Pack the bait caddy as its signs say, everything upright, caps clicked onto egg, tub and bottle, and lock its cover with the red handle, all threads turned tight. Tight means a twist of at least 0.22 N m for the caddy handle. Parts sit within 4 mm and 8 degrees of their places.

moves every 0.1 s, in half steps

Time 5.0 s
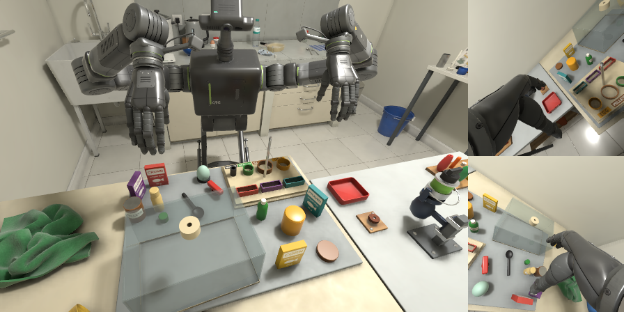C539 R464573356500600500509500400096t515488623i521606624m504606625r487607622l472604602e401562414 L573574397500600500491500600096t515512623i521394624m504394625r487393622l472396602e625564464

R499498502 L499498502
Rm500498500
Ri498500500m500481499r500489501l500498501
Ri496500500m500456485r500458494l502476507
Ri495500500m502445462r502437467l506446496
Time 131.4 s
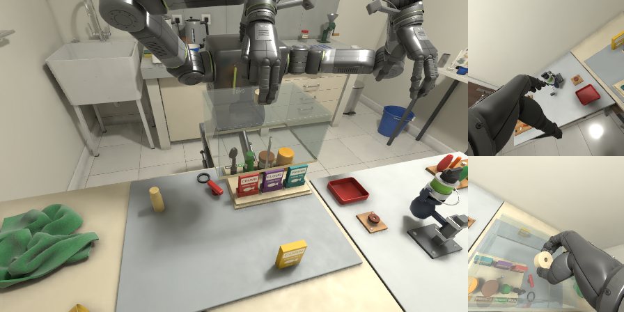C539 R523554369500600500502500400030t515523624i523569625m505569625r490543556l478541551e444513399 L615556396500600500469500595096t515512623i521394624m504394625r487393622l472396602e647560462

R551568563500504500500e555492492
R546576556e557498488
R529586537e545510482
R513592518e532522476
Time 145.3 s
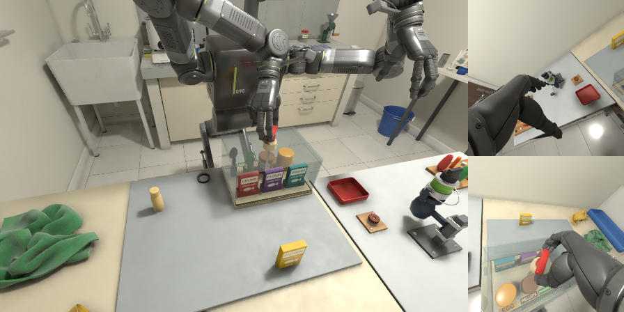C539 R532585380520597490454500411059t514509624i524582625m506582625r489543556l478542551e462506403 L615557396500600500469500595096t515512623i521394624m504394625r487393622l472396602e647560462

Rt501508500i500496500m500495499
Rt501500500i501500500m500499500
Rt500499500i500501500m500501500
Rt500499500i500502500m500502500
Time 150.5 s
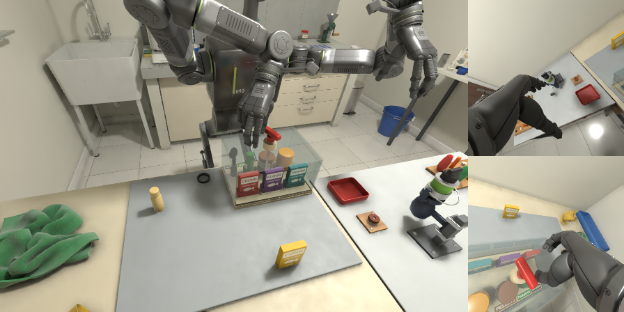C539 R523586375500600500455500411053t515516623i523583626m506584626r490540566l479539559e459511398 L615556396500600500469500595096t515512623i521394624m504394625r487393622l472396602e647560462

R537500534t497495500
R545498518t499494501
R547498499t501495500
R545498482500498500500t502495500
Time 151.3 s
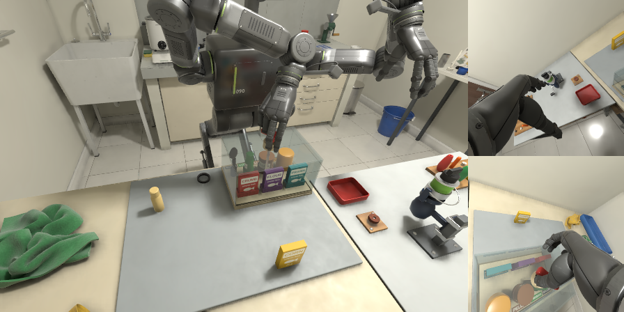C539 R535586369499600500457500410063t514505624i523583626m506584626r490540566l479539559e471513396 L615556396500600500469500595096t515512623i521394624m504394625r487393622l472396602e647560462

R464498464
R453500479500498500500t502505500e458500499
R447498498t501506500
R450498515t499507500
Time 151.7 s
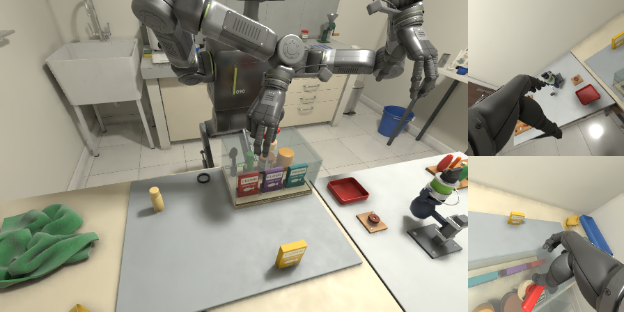C539 R526586366500600500457500410059t519509625i523583626m506584626r490540566l479539559e463513396 L615557396500600500469500595096t515512623i521394624m504394625r487393622l472396602e647560462

R459498533498498499500
R473500545t496502500
R492500552500498500500t495500500
R511498550t496498500
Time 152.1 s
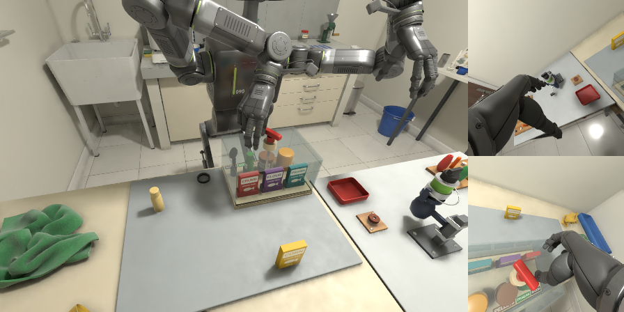C539 R522586374500600500458500409053t515515625i523583626m506584626r490540566l479539559e458512398 L615556396500600500469500595096t515512623i521394624m504394625r487393622l472396602e647560462

R530500539t497496500
R542500528500498500500t499495500e548492506
R549500509t500494500e550496503
R547498492
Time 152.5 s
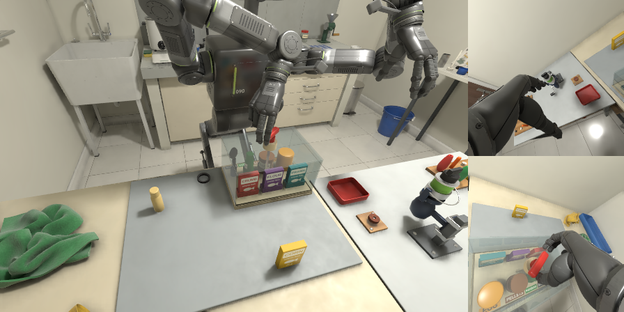C539 R531586378500600500459500409057t512511624i523583626m506584626r490540566l479539559e466510399 L615556396500600500469500595096t515512623i521394624m504394625r487393622l472396602e647560462

R538498474t502496500
R525498459500498500500t503498500
R506498452t504499500
R490498453t504501500
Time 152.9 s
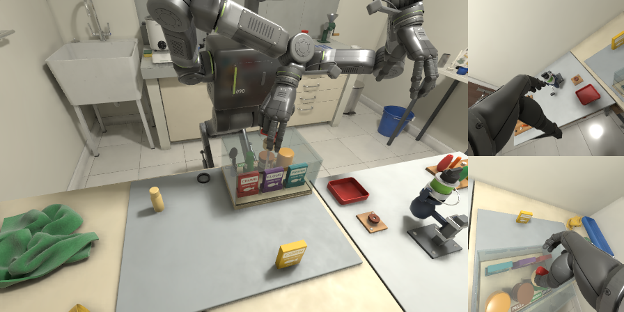C539 R535586370499600500460500408062t514506624i523583626m506584626r490540566l479539559e471513397 L615557396500600500469500595096t515512623i521394624m504394625r487393622l472396602e647560462

R471498459t504503500
R459498471
R450498488500498500500t501505500
R449498508t499506500
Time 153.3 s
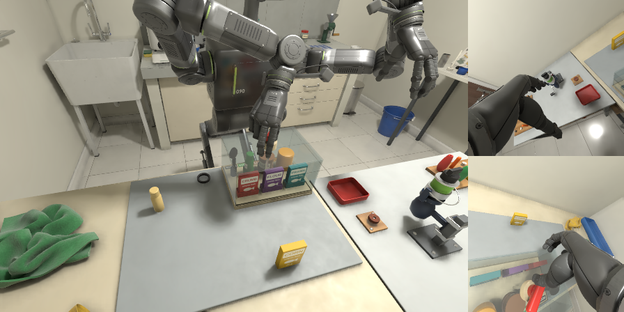C539 R528586365499600500461500408060t519508624i523583626m506584626r490540566l479539559e464514395 L615556396500600500469500595096t515512623i521394624m504394625r487393622l472396602e647560462

R454500526t498506500e461490512
R465500539t496504500e472486515
R484498550500498500500t496501500e490486515
R501498552t496498500e508488511
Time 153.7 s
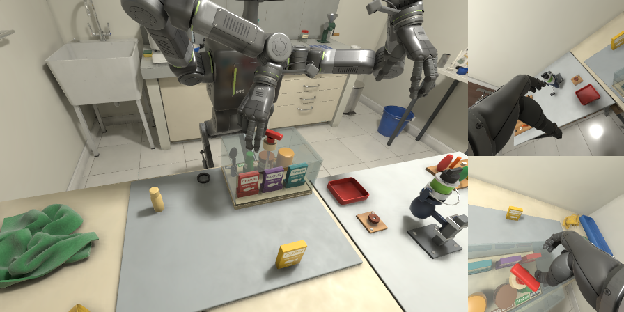C539 R522586373500600500461500408053t516515624i523583626m506584626r490540566l479539559e458512398 L615556396500600500469500595096t515512623i521394624m504394625r487393622l472396602e647560462

R522500546500498500500t497496500e527488509
R537500534t498495500
R547500519t499495500
R549498500t501495500
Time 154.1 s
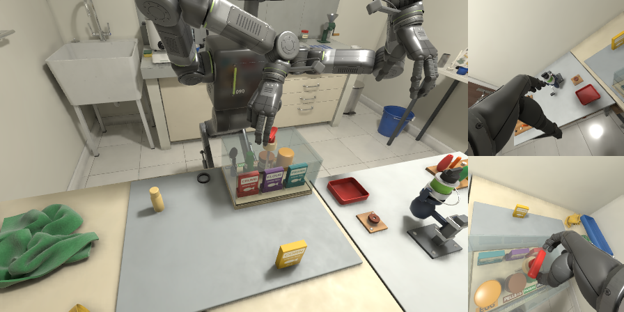C539 R530587378499600500462500408056t512512624i523583626m506584626r490540566l479539559e465510399 L615556396500600500469500595096t515512623i521394624m504394625r487393622l472396602e647560462

R543498481500498500500t502495500
R533498470
R517498475t504498500
R504498491t503500500i500498500m500497500
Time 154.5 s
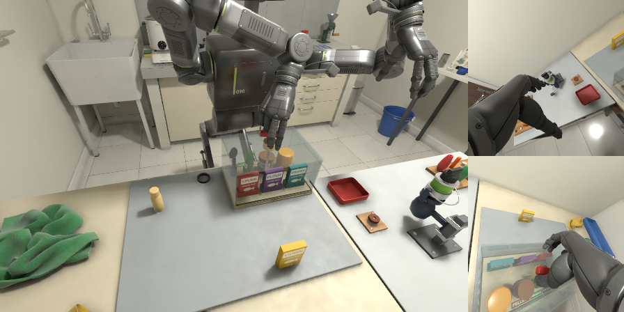C539 R536587374499600500463500407062t513507624i523583626m506584626r490540566l479539559e471512397 L615557396500600500469500595096t515512623i521394624m504394625r487393622l472396602e647560462

R492498512i500495500m500495500
R488496525t501502501i500493500m500492500
R484496532i500489500m500489500
R483496530t500505500i500499499m500499499
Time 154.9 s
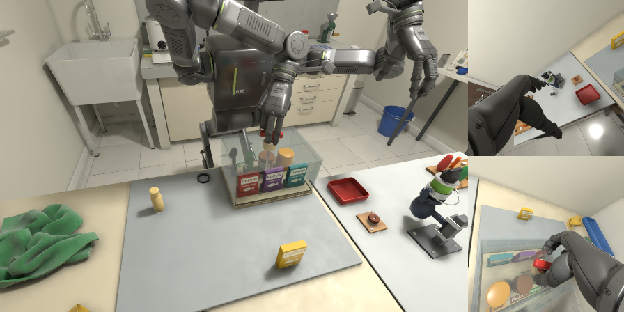C539 R534586378499600500462500407050t515508625i523574626m506574626r490540566l479539559e470511398 L615556396500600500469500595096t515512623i521394624m504394625r487393622l472396602e647560462

R485496521t501512499i500499499m500499499r500500498l500501499
R487498512t500503500i500496500m500495500r500501500l500500501
Rt500505500i500496500m500496500r500500501l500500501
Rt500507500i500496500m500496500r500500501
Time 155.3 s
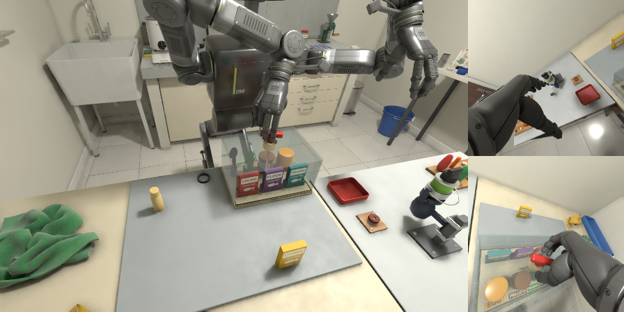C539 R532586380499600500462500407040t515515624i523571625m506571625r490540566l478539560e468510399 L615556396500600500469500595096t515512623i521394624m504394625r487393622l472396602e647560462

Rt500503500i500499500
Rt500509499i500496500m500495499r500500498l501500498
Rt500503500i500498500m500498500r500500499l501500500
Rt500505500r500500501
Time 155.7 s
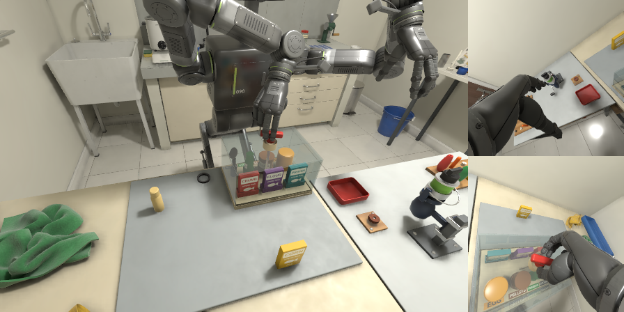C539 R532586380499600500462500407030t515523624i523568625m506568625r490540565l479539559e468510399 L615556396500600500469500595096t515512623i521394624m504394625r487393622l472396602e647560462

Rt500502500i500499500m500499500r500500501
R497498501501492498500t500501500m500499500
R496496503501478498500t500502500e478498500
R495496502499466497500t501511498i500496499m500495499r500500498l500500498
R496494503498462499500t500501500i500499500m500499500r500500499l500500499
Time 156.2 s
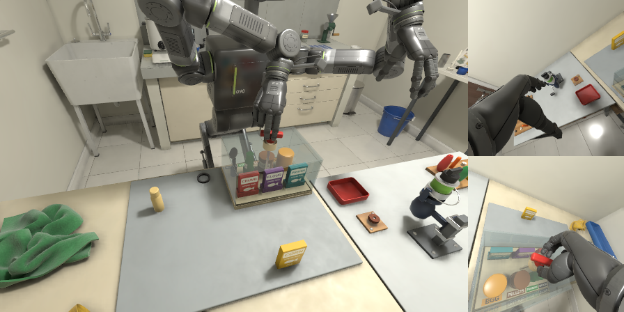C539 R532586380500600500474500403024t516527624i523567625m506566625r490540566l479539560e464510399 L615556396500600500469500595096t515512623i521394624m504394625r487393622l472396602e647560462

R497496501500468500500t499503501i500497501m500496501r500500501
R497498501500482500500t499501501i500498501m500497501r500500501l500500501
Ri500496500m500496500
Rt500505500i500494500m500495500
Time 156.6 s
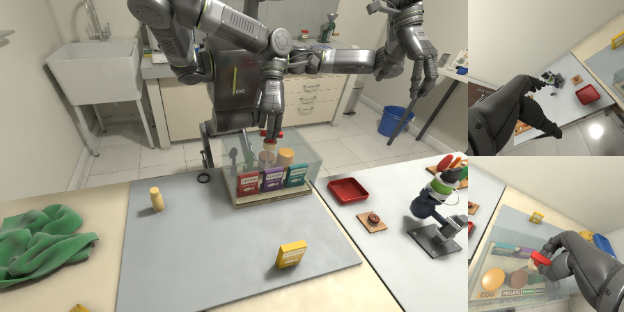C539 R532586380500600500489500401017t515531624i523563626m506562625r490540566l479539559e460512398 L615556396500600500469500595096t515512623i521394624m504394625r487393622l472396602e647560462

Rt500505500m500499500
Rt500504499i500498499m500498499
Rt502517494i499492497m500492496r500500498l500500498
R499498502t503528488i498486494m499485493r500500497l501500497
Rt504533484i497483493m499483491
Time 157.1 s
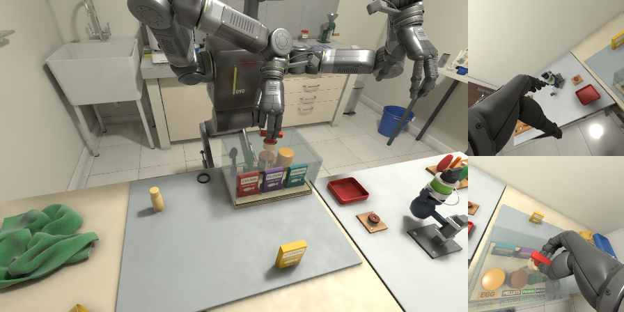C539 R532586380500600500489500401013t515534624i524561625m506561625r490540564l479539558e460512398 L615556396500600500469500595096t515512623i521394624m504394625r487393622l472396602e647560462

R499496502500504500500r500500497l501501497
R497496501501528498500t504532485i497482493m499482492r500500497
R497496501501554498500l500500498
R499496502500574500500r500500497l500500498e570486517
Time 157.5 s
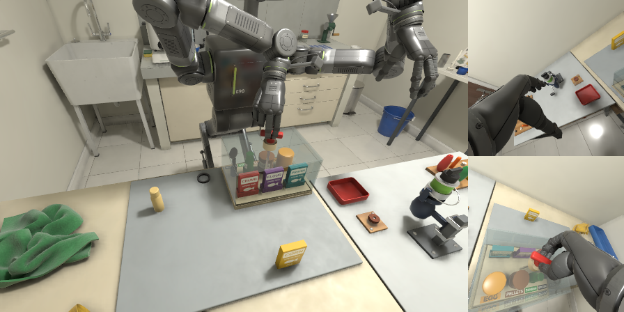C539 R532586380501600500472501404012t515534624i525560625m507561625r490540561l479540555e465511398 L615556396500600500469500595096t515512623i521394624m504394625r487393622l472396602e647560462

R499496502500584500500
R499496502500586500500t505533484i496484493m499482491r500501497l500501498
R497498501500584500500
R497496501500576500500e551508505
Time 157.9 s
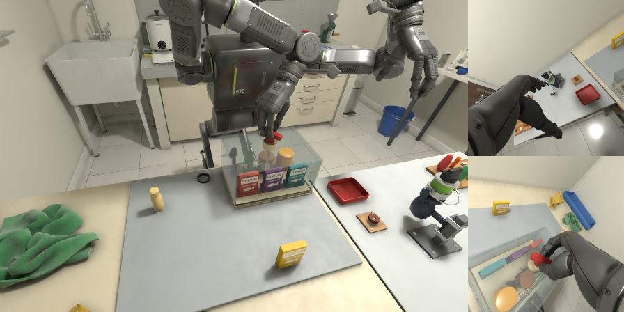C539 R532586380501600500424500434011t513534624i524559625m509562626r490541558l479540553e478510400 L615556396500600500469500595096t515512623i521394624m504394625r487393622l472396602e647560462

R497496501500570500500t508533484i497485494m496481490r500501498l500501499
R496496503500560500500
R496496503500552500500
R496496503501542498500t509533484m498480490r499501499l500501499
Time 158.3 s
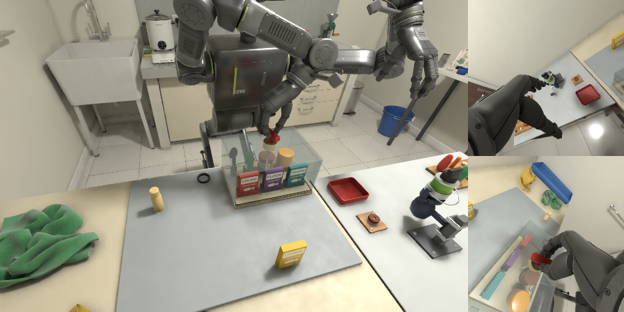C539 R532586380500600500404500472012t513534624i523560625m507562625r490542556l478541552e485512400 L615556396500600500469500595096t515512623i521394624m504394625r487393622l472396602e647560462

R496496503501536498500
R496496503500532500500e513504500
R497496501500532500500
R497496501500532500500
